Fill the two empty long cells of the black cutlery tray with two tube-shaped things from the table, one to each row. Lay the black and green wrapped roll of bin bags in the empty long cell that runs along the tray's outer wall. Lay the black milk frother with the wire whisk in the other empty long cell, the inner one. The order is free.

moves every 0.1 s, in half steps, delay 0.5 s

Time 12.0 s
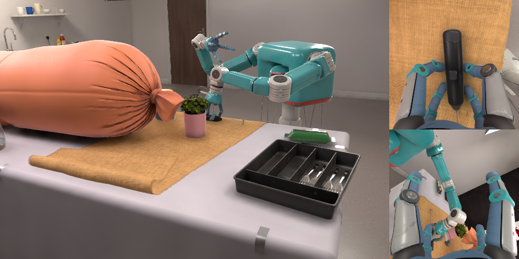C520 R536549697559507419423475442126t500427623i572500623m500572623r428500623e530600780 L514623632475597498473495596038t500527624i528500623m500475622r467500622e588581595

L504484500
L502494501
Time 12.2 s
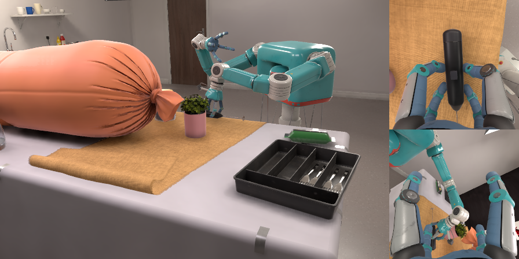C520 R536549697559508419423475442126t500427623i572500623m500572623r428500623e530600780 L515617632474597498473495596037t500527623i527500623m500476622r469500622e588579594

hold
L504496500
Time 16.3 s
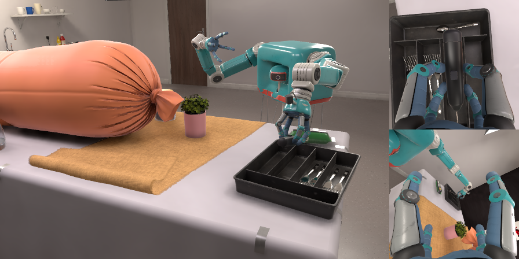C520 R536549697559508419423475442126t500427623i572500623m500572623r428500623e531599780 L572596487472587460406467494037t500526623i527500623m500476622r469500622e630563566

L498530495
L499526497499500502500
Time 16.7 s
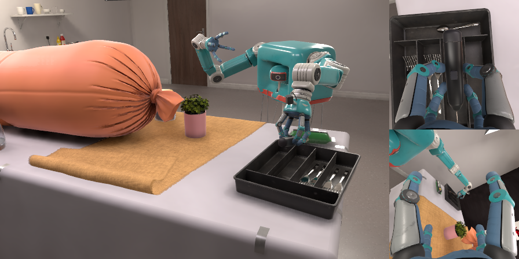C520 R536549697559508419423475442126t500427623i572500623m500572623r428500623e531599780 L572597487472587459406467494037t500526623i527500623m500476622r469500622e630563566

L500518500
L500514500
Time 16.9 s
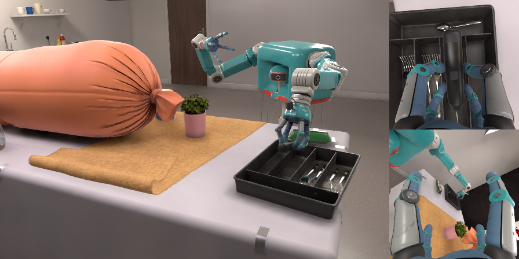C520 R536549697559508419423475442126t500427623i572500623m500572623r428500623e531600780 L572601486473587459406467493037t500526623i527500623m500476622r469500622e629565566

L501510503
L502504501
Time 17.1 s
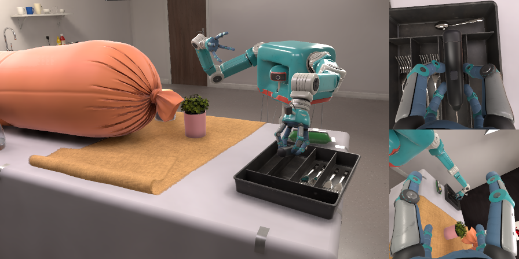C520 R536549697559508419423475442126t500427623i572500623m500572623r428500623e531600780 L572604486472587459406467493037t500526623i527500623m500476622r469500622e628566566

hold
hold
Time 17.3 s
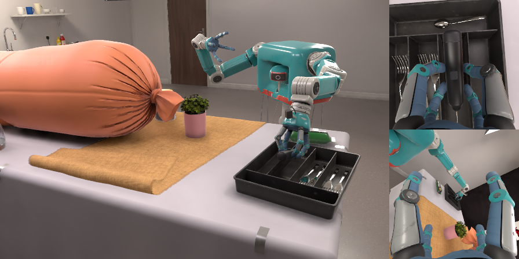C520 R536549697559508419423475442126t500427623i572500623m500572623r428500623e531600780 L572607485472587459406467494037t500526623i527500623m500476622r469500622e629568566

hold
L503496503t500491497i489500496m500508497r507500498
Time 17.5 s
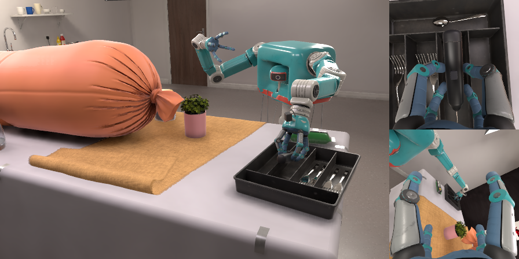C520 R536549697559508419423475442126t500427623i572500623m500572623r428500623e531600780 L572609485472587459406467493037t500526623i527500623m500476622r469500622e628568566

Lt500497499i496500499m500503499r502500499
L503496503t500501500i501500500m500499500r499500500
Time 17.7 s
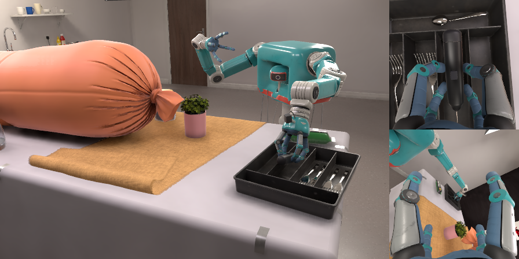C520 R536549697559508419423475442126t500427623i572500623m500572623r428500623e531600780 L572610485472587459406467494037t500526623i527500623m500476622r469500622e629569566

L503496503t500502500i502500500m500498500r498500500
Lt500503500i503500500m500497500r497500500
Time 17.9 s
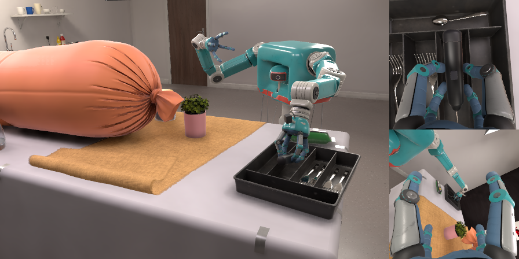C520 R536549697559508419423475442126t500427623i572500623m500572623r428500623e531599780 L571610485472587459406467494037t500526623i527500623m500476622r469500622e628569566

L503496503t500504500i504500500m500496500r496500500
Lt500509500i508500500m500489501r491500501
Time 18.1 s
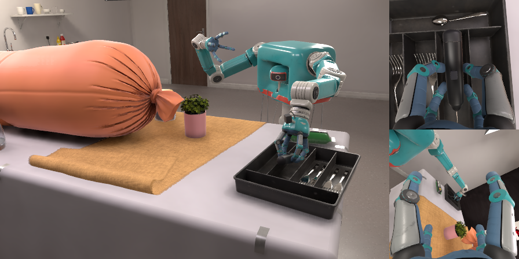C520 R536549697559508419423475442126t500427623i572500623m500572623r428500623e531599780 L571610485472587459406467494037t500527623i527500623m500476622r469500622e629569566

L504498502t500507500m500491501r494500501
Li504500500r498500501
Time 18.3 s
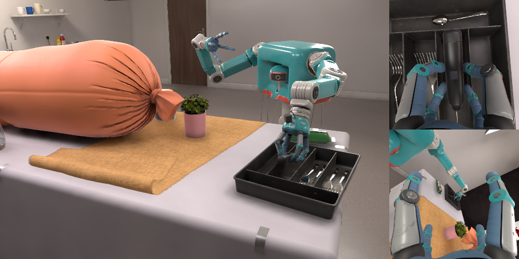C520 R536549697559508419423475442126t500427623i572500623m500572623r428500623e531599780 L572610486472587459406467494039t500528624i528500623m500475622r468500622e629569566

Lt500500499r503500500
L504494502t500503500i504500500m500495500r499500500
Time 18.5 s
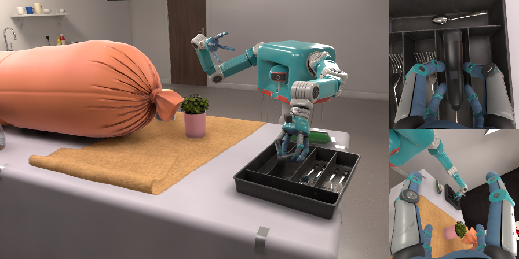C520 R536549697559508419423475442126t500427623i572500623m500572623r428500623e531599780 L572610486472587459406467494043t500529624i529500623m500473623r467500622e630569566

L507480509500498500500t500512500i513500500m500487500r490500500
L511464520500496500500t500518500i519500500m500481500r483500500
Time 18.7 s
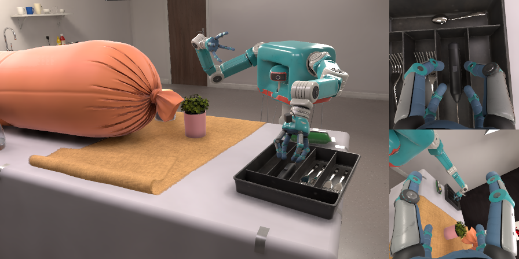C520 R536549697559508419423475442126t500427623i572500623m500572623r428500623e531599780 L572610486472587459406466494050t500533624i532500623m500470623r464500622e631569566

L515454537498492499500r485500500
L520452556497488497500e570480493
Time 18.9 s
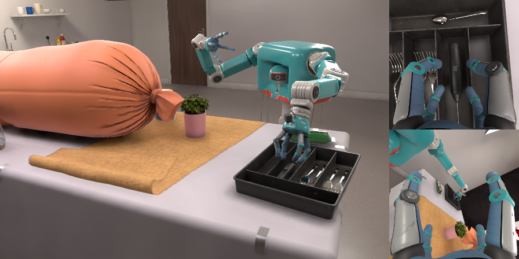C520 R536549697559508419423475442126t500427623i572500623m500572623r428500623e531600780 L572610486472587459406467494059t500537624i536500623m500465623r460500623e631569565

L526458576495482496500e580476495
L530468593493478495500
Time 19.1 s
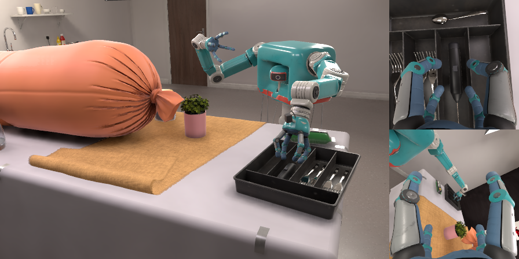C520 R536549697559508419423475442126t500427623i572500623m500572623r428500623e531600780 L572610486472587459406467494061t500537623i537500623m500463623r462500623e631569565

L533478601494480498500
L536488604496484498500
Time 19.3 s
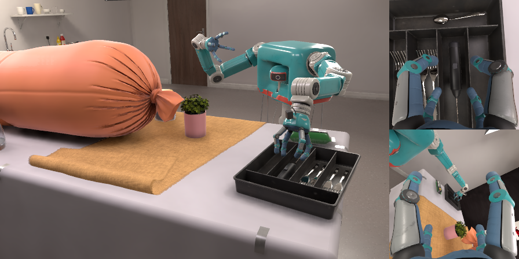C520 R536549697559508419423475442126t500427623i572500623m500572623r428500623e531600780 L573606488473587459406467492081t500548624i547500624m500454624r453500623e635568565

L539492603501488498500
L542496600504490500500
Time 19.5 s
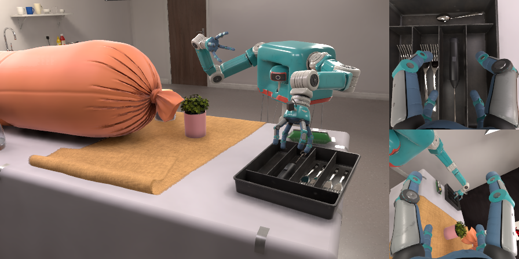C520 R536549697559508419423475442126t500427623i572500623m500572623r428500623e530600780 L575601494475586456406467488095t500554623i554500623m500446624r446500623e643566564

L546498597506492500500
L550500597506494500500
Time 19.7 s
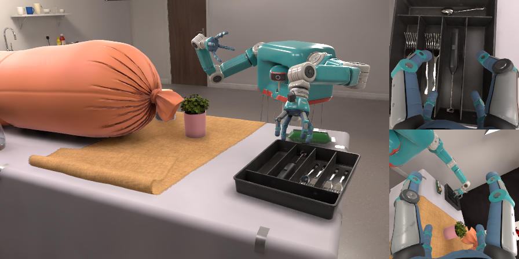C520 R536549697559507419423475442126t500427623i572500623m500572623r428500623e531599780 L578598503481585452407469482097t500555623i555500623m500445623r445500623e652562564

L553504596507494503500
L556510593509494504500e533414555
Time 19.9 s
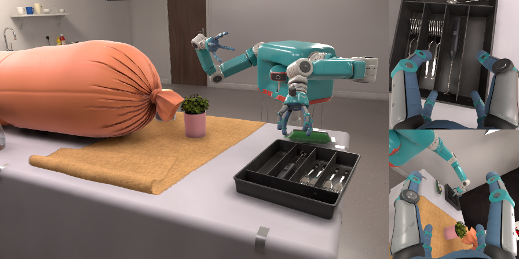C520 R536549697559507419423475442126t500427623i572500623m500572623r428500623e531600780 L582596514484585449408469477097t500555623i556500623m500445623r445500623e659557565

L557516587509494504500
L555518580509494504500
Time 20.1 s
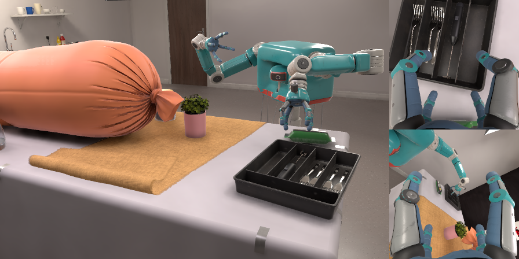C520 R536549697559507419423475442126t500427623i572500623m500572623r428500623e531600780 L587596525486585449409469473097t500555623i556500623m500445623r445500623e665550567

L551520569509496504500
L543522557507496503500
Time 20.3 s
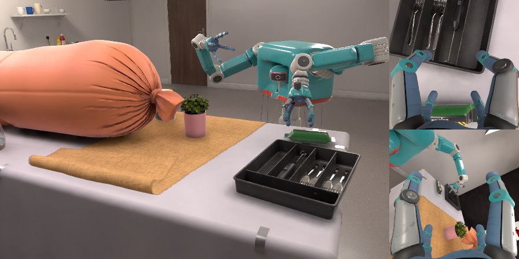C520 R536549697559508419423475442126t500427623i572500623m500572623r428500623e531599780 L592597536487586450410469470097t500555623i556500623m500445623r445500623e670540571

L533524540506498502500
L523524523504498502500
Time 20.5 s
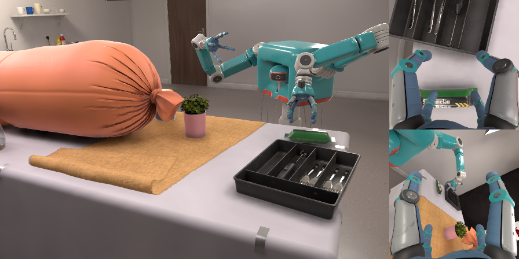C520 R536549697559507419423475442126t500427623i572500623m500572623r428500623e531600780 L598598546487587452411469467097t500555623i556500623m500445623r445500623e674530577

L511514511
L505504504
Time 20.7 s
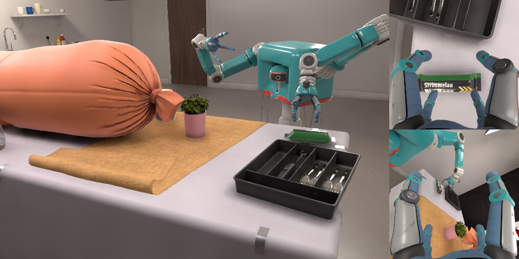C520 R536549697559508419423475442126t500427623i572500623m500572623r428500623e530600780 L605600555487588455412469464097t500555623i556500623m500445623r445500623e677523583

hold
hold
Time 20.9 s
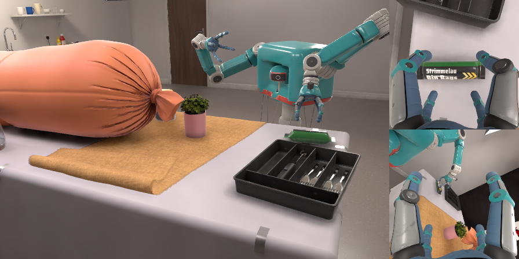C520 R536549697559507419423475442126t500427623i572500623m500572623r428500623e530600780 L609603561486589457413469462097t500555623i556500623m500445623r445500623e679519587

hold
hold
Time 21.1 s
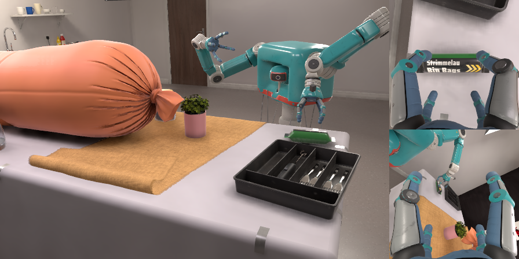C520 R536549697559508419423475442126t500427623i572500623m500572623r428500623e530600780 L612606564486590458413468461097t500555623i556500623m500445623r445500623e680518589

L501498498
L499498497
